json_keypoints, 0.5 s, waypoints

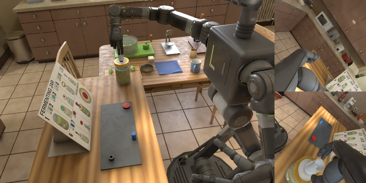R 464 -437 1127, 2 0 -100, 7 100 0, 50, tips 15 14 124, 24 79 126, 7 79 125, -10 41 65, -22 39 59. L 317 441 1239, 63 -77 -9, -75 -64 19, 96, tips 15 12 123, 21 -106 124, 4 -106 125, -13 -107 122, -28 -104 102. Base. Camera 521 725 1718, -10 -78 -62, -99 16 -5
{"right": {"points": [462.4, -437.2, 1247.3, 461.7, -471.9, 1127.2, 467.0, -401.8, 1127.4], "thumb": [15.2, 13.9, 124.4], "index": [23.5, 79.1, 125.7], "middle": [6.6, 79.2, 125.3], "ring": [-9.8, 41.1, 65.0], "little": [-21.7, 39.4, 58.6]}, "left": {"points": [241.1, 533.7, 1249.9, 273.8, 404.5, 1250.1, 360.4, 478.5, 1228.1], "thumb": [15.0, 12.0, 123.1], "index": [21.1, -105.6, 124.2], "middle": [4.0, -106.2, 125.3], "ring": [-12.6, -106.9, 121.5], "little": [-28.2, -104.4, 102.2]}, "base": [0.0, 0.0, 0.000]}

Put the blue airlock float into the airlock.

{"right": {"points": [461.9, -437.2, 1281.2, 461.1, -472.0, 1161.1, 466.3, -402.0, 1161.4], "thumb": [15.7, 14.8, 123.9], "index": [23.5, 79.2, 125.7], "middle": [6.7, 79.0, 125.2], "ring": [-9.8, 40.1, 66.0], "little": [-21.6, 39.5, 59.0]}, "left": {"points": [241.0, 533.9, 1249.7, 273.7, 404.7, 1250.1, 360.3, 478.6, 1228.0]}, "base": [0.1, -0.1, 0.000]}
